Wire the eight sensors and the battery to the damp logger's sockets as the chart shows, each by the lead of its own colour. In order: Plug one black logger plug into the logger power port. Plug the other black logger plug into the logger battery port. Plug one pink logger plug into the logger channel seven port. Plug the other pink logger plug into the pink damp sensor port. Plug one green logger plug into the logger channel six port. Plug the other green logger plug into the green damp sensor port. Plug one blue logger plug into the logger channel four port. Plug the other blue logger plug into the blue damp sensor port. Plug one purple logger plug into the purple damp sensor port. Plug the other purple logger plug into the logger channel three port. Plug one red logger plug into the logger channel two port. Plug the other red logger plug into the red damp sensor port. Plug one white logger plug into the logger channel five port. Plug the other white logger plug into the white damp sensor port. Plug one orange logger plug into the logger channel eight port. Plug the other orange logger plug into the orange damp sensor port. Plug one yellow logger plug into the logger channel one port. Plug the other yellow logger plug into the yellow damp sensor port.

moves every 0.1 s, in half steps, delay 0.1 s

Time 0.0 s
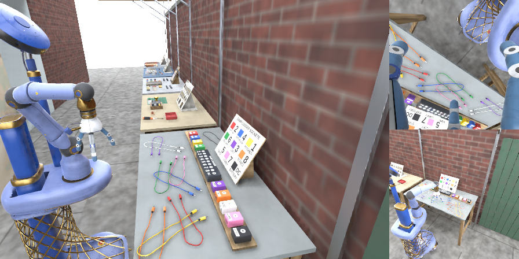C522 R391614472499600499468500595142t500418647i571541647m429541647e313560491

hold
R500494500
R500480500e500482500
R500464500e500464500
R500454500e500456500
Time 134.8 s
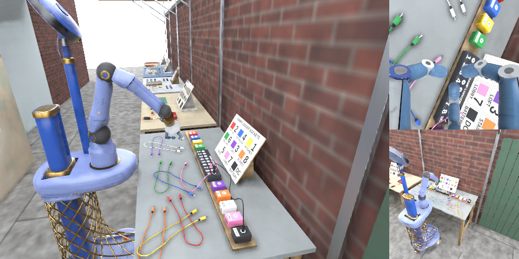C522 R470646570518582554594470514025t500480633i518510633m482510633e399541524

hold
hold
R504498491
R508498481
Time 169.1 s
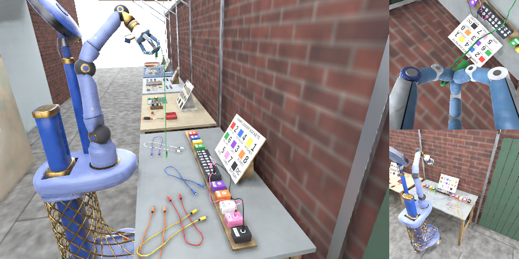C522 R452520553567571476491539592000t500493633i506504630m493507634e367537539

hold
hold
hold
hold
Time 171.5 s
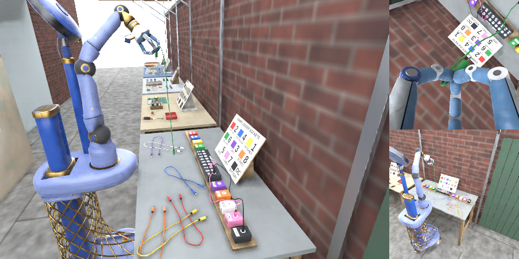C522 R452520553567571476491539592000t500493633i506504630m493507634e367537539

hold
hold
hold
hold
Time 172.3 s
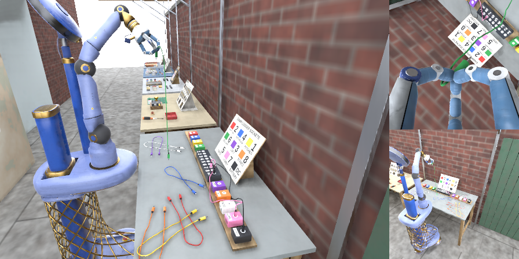C522 R452520553567571476491539592000t500493633i506504630m493507634e366537539

hold
hold
hold
hold
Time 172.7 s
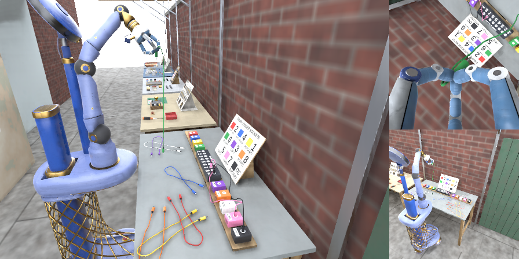C522 R452520553567571476491539592000t500493633i506504630m493507634e366537539

hold
hold
hold
hold
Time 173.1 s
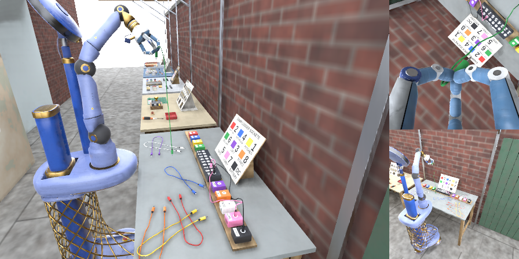C522 R452520553567571476491539592000t500493633i506504630m493507634e367537539

hold
hold
hold
hold
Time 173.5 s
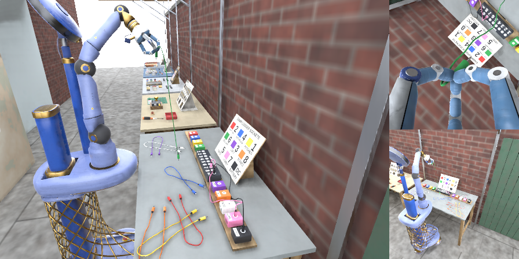C522 R452520553567571476491539592000t500493633i506504630m493507634e367537539

hold
hold
hold
hold
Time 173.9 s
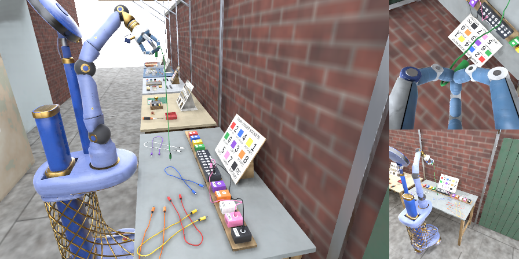C522 R452520553567571476491539592000t500493633i506504630m493507634e367537539

hold
hold
hold
hold
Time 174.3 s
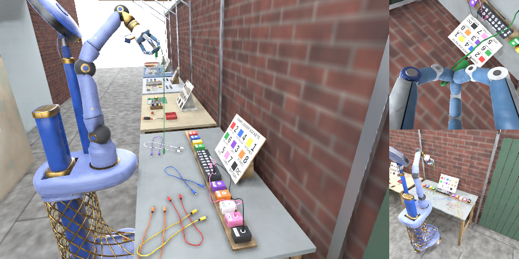C522 R452520553567571476491539592000t500493633i506504630m493507634e367537539

hold
hold
hold
hold
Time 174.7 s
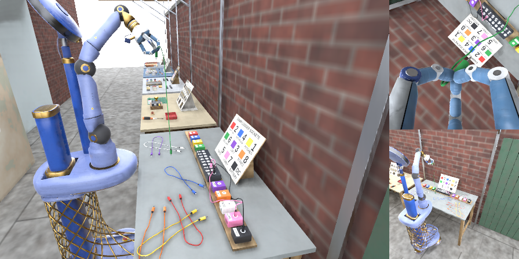C522 R452520553567571476491539592000t500493633i506504630m493507634e367537539

hold
hold
hold
hold
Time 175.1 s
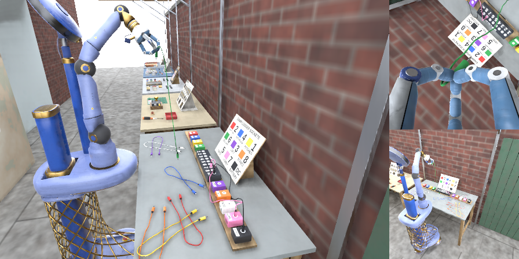C522 R452520553567571476491539592000t500493633i506504630m493507634e367537539

hold
hold
hold
hold
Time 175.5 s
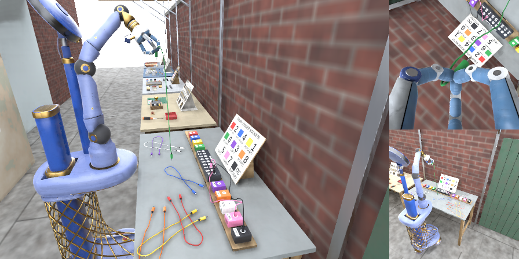C522 R452520553567571476491539592000t500493633i506504630m493507634e367537539

hold
hold
hold
hold
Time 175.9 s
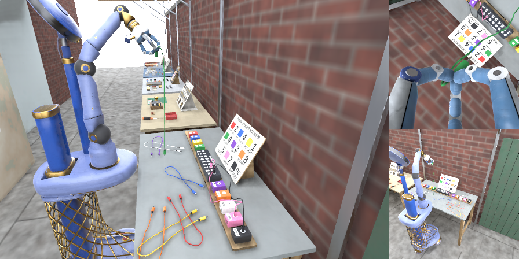C522 R452520553567571476491539592000t500493633i506504630m493507634e366537539

hold
hold
hold
hold
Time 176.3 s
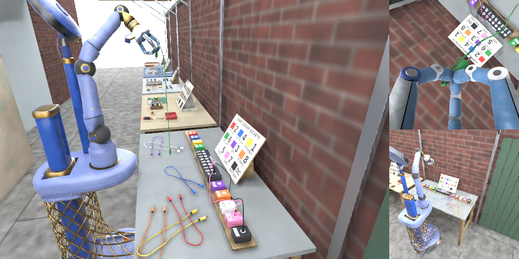C522 R452520553567571476491539592000t500493633i506504630m493507634e367537539

hold
hold
hold
hold
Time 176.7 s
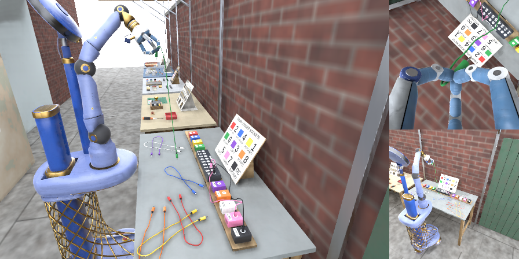C522 R452520553567571476491539592000t500493633i506504630m493507634e367537539

hold
hold
hold
hold
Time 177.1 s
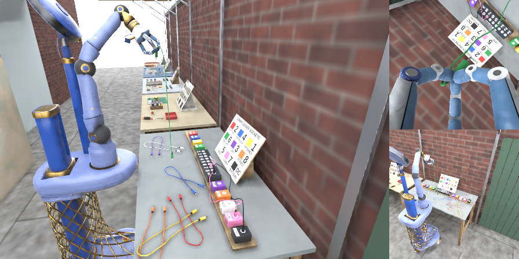C522 R452520553567571476491539592000t500493633i506504630m493507634e367537539

hold
hold
hold
hold
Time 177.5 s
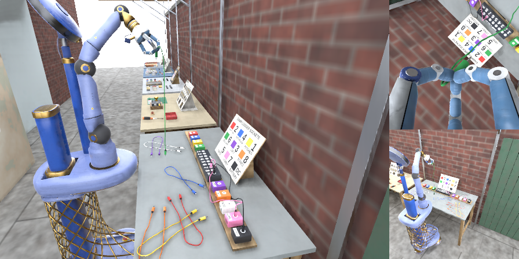C522 R452520553567571476491539592000t500493633i506504630m493507634e366537539

hold
hold
hold
hold
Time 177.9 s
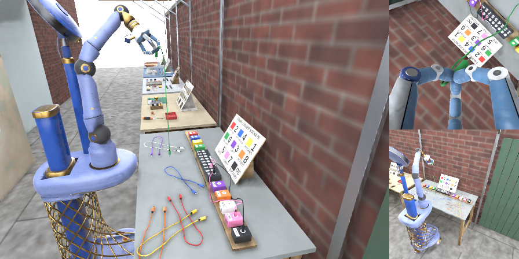C522 R452520553567571476491539592000t500493633i506504630m493507634e367537539

hold
hold
hold
hold
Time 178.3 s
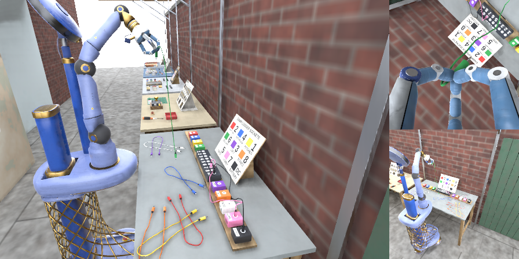C522 R452520553567571476491539592000t500493633i506504630m493507634e367537539

hold
hold
hold
hold
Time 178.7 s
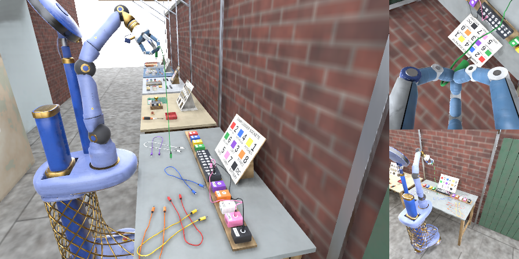C522 R452520553567571476491539592000t500493633i506504630m493507634e366537539

hold
hold
hold
hold
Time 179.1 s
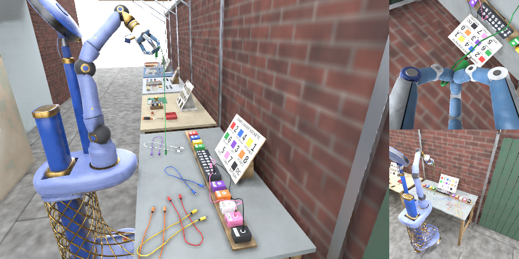C522 R452520553567571476491539592000t500493633i506504630m493507634e366537539

hold
hold
hold
hold
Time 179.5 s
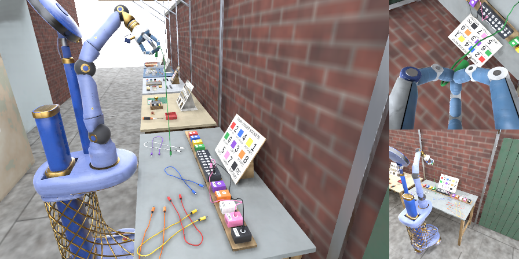C522 R452520553567571476491539592000t500493633i506504630m493507634e367537539

hold
hold
hold
hold
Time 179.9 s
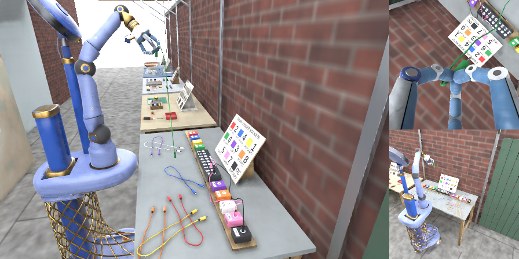C522 R452520553567571476491539592000t500493633i506504630m493507634e367537539

hold
hold
hold
hold
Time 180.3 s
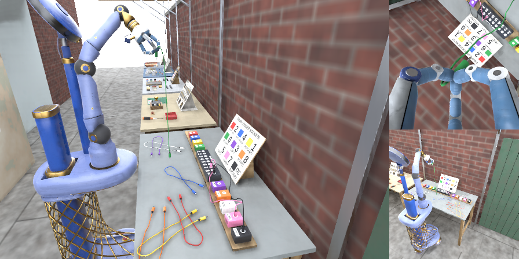C522 R452520553567571476491539592000t500493633i506504630m493507634e366537539

hold
hold
hold
hold
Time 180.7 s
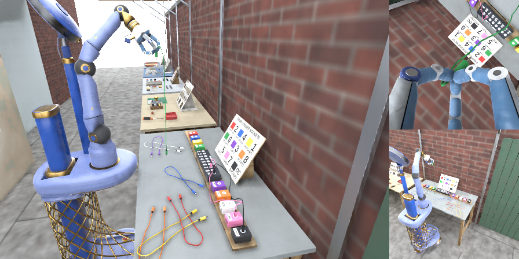C522 R452520553567571476491539592000t500493633i506504630m493507634e366537539

hold
hold
hold
hold
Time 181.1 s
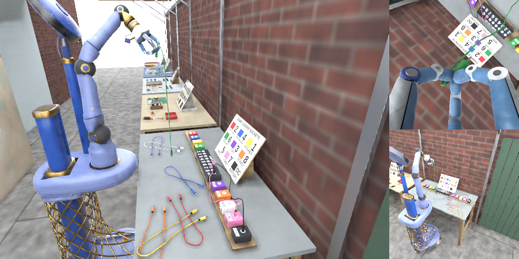C522 R452520553567571476491539592000t500493633i506504630m493507634e367537539

R501502504
R500504512
R500508522500500502500
R500514533
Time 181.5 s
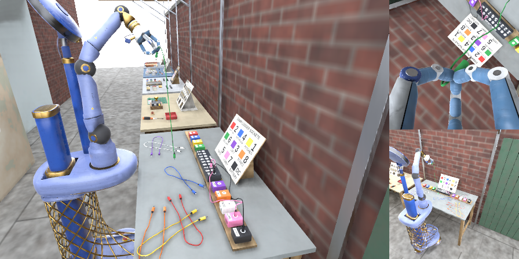C522 R452521555566571476491539592000t500493633i506504630m493507634e367537539

R498516540500500502500
R498518544
R497520546500498502500
R499520549
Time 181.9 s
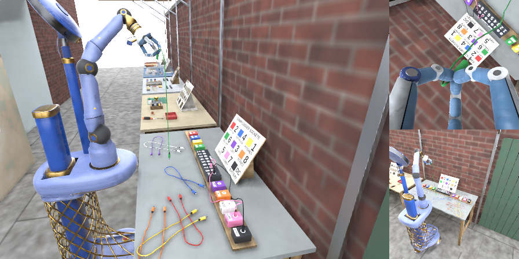C522 R452525564566571475491540591000t500493633i506504630m493507634e370537539

R499520549500500500500
R499520549
R499522547
R499524547
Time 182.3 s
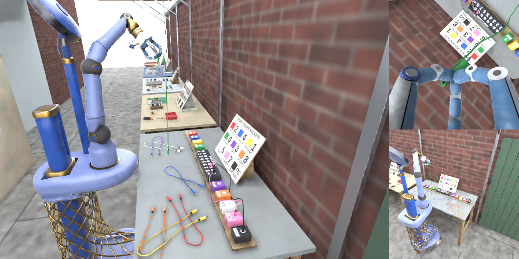C522 R452528574566571475491540591000t500493633i506504630m493507634e376537538

R500530545498500500500
R502536541498500502500
R506550534495500505500
R509568526494498511500t500511492i491494493m514489487
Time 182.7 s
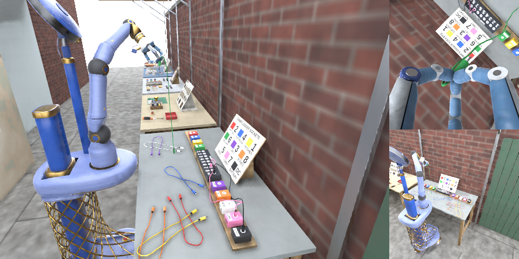C522 R452537584565571474491542590000t500493633i506504630m493507634e384538539

R514590513491498517500
R518608499486500522500t500512490i489493491m515488485e516502491
R523616484485500526500t500514490i488492490m517487484e516502489
R528624471486500528500t500514489i487492489m518487483e511500486
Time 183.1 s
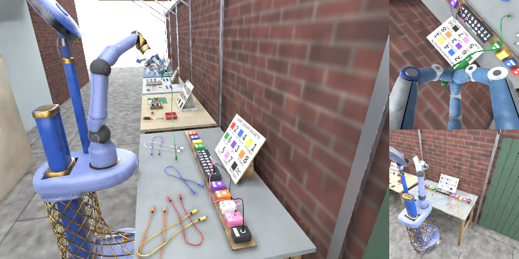C522 R455558586556576467485549586000t500493633i506504630m493507634e387538538

R526624462491500525500e503500486
R527622456496500522500m518486482
R529620455501500518500t500515489
R531620453504500513500
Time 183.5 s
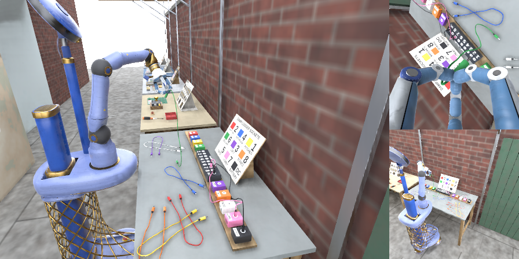C522 R461586577542582461476551583000t500493633i506504630m493507634e388538535

R530620451507502505500
R530620449511502498500t500515488
R528612450512502488500
R530608449514500480500
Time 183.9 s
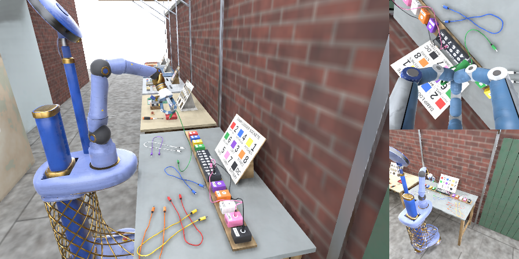C522 R468613566539585465476546585000t500493634i506504630m493508634e386538534

R534604450516500470500
R540598451515502464500
R549594457513500462500e563512469
R562590465513498462500e602528458
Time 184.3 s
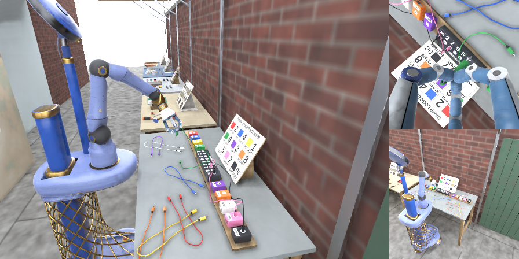C522 R476635555557578472487542590000t500493633i506504630m493508634e393539530

R582582475512498468500
R599568484507498473500
R613556493504500480500i486491488
R615546504503500486500
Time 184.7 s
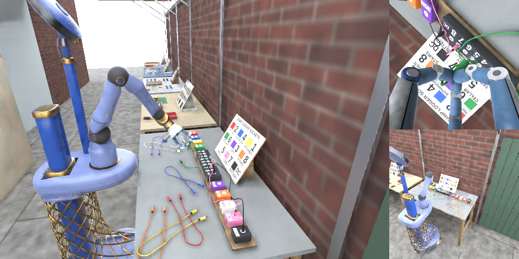C522 R495653550571567478494537593000t500493633i506504630m493508634e420551522

R602546508
R582548508e573568494
R558546507
R540540506
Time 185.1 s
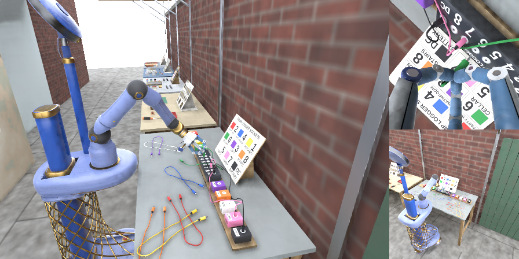C522 R514663551573564478496537593000t500493634i506504630m493508634e436565521

R523528507
R513516505
R506508501t500511491i490493492m514488486
Rt500511492i491494493m514488487
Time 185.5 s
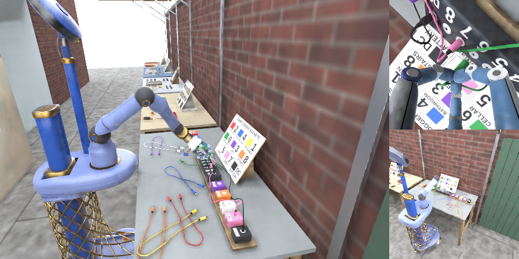C522 R518669552574564478496537593000t500493634i506504630m493508634e439570522

hold
hold
hold
hold
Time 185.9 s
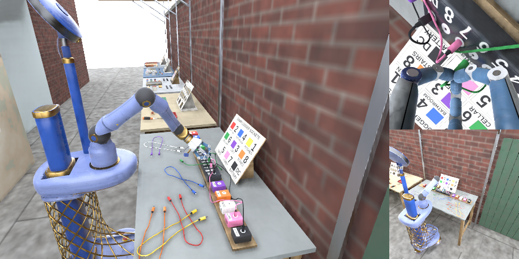C522 R518670552574563478496537593000t500493634i506504630m493508634e439570522

R502498500
hold
hold
R500498500
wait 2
R500504500503500496500
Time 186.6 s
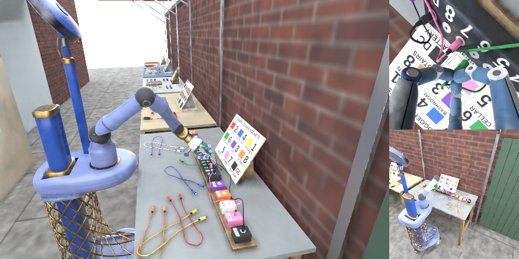C522 R519669552574563478496537593000t500493634i506504630m493508634e439570522

R500508500506500491500
R500510500506500491500
R500510500
R500510500
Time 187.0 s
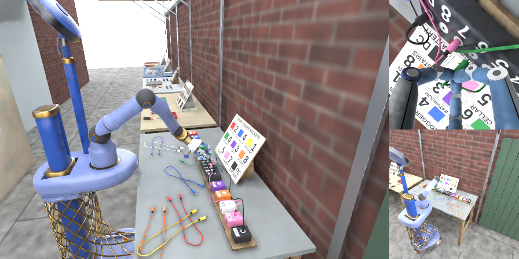C522 R519671552577560481497534594000t500493634i506504630m493508634e441572521

R500510500
R500508500
R500506500t500512491i490493492m515488486
Rt500513489i488492490m516487484
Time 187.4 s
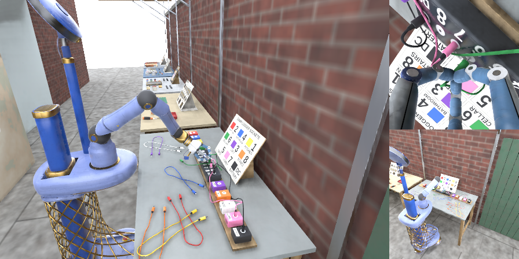C522 R519672552578560481497534594000t500493634i506504630m493508634e442573521

R500504500500500500500t500515488i487492488m518486482
Ri486491488
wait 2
R500506500
R500508500
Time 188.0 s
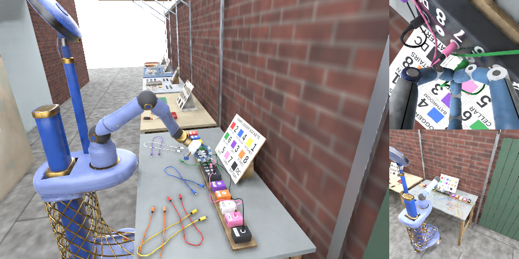C522 R519673552578560481498534594000t500493634i506504630m493508634e442573521

R500512500
R500512500m519486481
R498516500
R500520500
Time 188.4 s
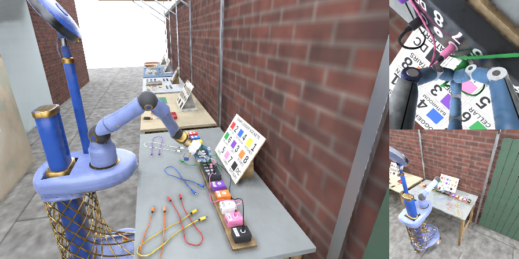C522 R519674552578559481498534594000t500493634i505504630m493507634e443574521

R500522500
R500520500
R500522500
R500524498
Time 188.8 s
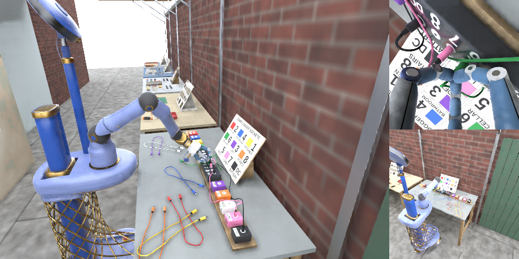C522 R519675552578559481498534594000t500492634i505504630m493507634e443576521

hold
hold
R502510500
R502500500m519487481
R502498500t500511491i492495492m514490486
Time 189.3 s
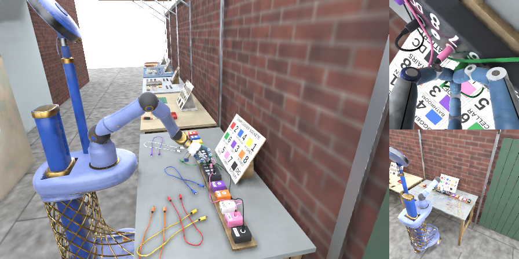C522 R519675553578560481498534594000t500492634i505504630m493507634e443575521

R502498500t500500496i501500498m503496494
Rt500493499i507504502m495500498
Rt500492500i508504503m493501499
Rt500493501m493501500
